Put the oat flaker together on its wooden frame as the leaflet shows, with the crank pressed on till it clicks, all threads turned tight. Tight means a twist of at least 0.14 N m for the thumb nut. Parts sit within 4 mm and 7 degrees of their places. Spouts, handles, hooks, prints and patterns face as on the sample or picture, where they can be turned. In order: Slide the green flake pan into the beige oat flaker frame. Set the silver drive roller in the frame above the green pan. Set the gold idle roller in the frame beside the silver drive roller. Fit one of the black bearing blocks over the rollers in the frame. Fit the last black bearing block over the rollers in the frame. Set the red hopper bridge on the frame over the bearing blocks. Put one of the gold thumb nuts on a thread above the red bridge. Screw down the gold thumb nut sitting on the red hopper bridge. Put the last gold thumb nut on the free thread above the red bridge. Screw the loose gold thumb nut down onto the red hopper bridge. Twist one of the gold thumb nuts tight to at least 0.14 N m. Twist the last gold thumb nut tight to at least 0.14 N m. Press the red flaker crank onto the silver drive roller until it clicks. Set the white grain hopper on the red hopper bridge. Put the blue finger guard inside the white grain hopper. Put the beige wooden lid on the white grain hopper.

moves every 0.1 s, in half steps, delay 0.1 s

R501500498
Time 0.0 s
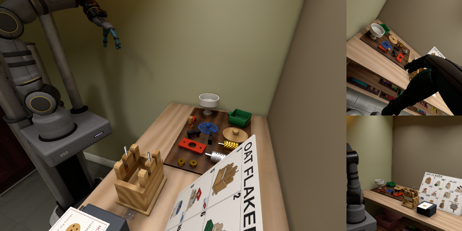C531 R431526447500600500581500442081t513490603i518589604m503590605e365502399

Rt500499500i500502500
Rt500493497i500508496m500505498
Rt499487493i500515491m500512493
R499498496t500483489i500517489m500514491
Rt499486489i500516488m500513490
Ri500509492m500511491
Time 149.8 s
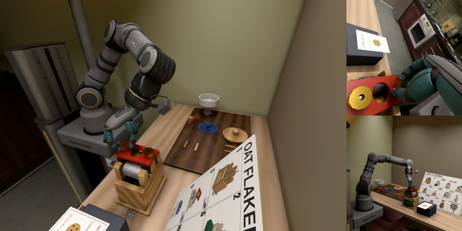C531 R468571330500600500405500467019t515522604i517553604m503555605e453514408

Rt499494499i499506500m500506500
R500498500t498488500i500514501m500511501
Rt498488501i501513501m500511501
Rt498493500i501508500m500507500
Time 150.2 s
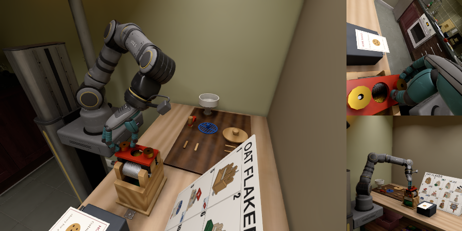C531 R468571330500600500405500468032t515516604i516560605m503562605e453514409

Rt499498500
R500496500
R500484500
R500468500
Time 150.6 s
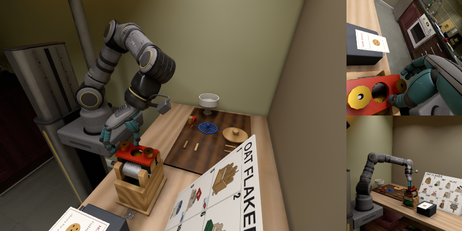C531 R468571330500600500405500467046t513510604i517568605m503569605e453514409

R499460498
R499462498
R500470497
R502478499
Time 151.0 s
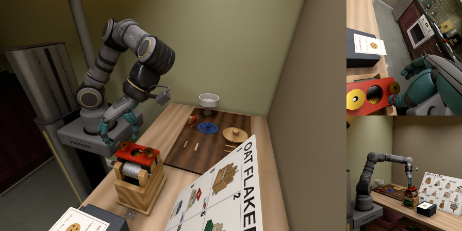C531 R468565330500600500405500467046t513510604i517568605m503569605e452513408

hold
hold
hold
hold
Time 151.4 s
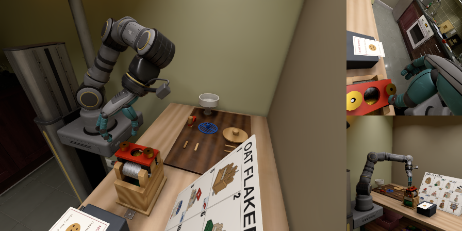C531 R468562330500600500405500467046t513510604i517568605m503569605e451513408

B496500500
B486500500
B472501500
B459501500
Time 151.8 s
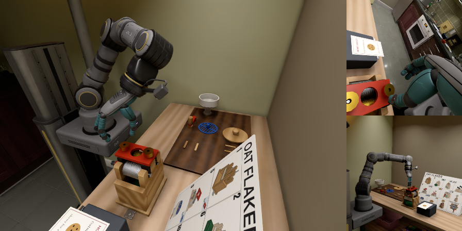C531 R465562331500600500405500467046t513510604i517568605m503569605e449513409

B448501500
B441501500
B439501500
B442501500
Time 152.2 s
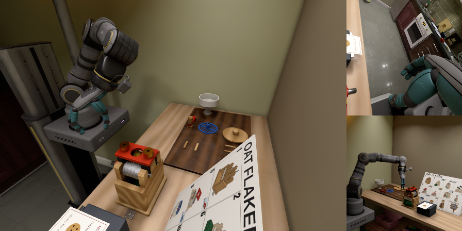C531 R444562340500600500405500467046t513510604i517568605m503569605e430513417

B448501500
B457501499
B470501499
B485501500
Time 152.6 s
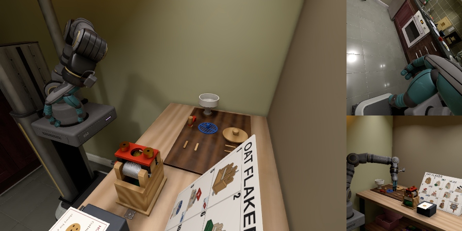C531 R424562348500600500405500468046t513510604i517568605m503569605e409513425

hold
hold
hold
hold
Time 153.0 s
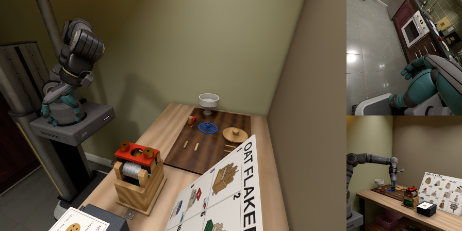C531 R423562348500600500405500468046t513510604i517568605m503569605e406513426

hold
hold
R516504511500490500500
R534510524500478500500
R553514540500462500500
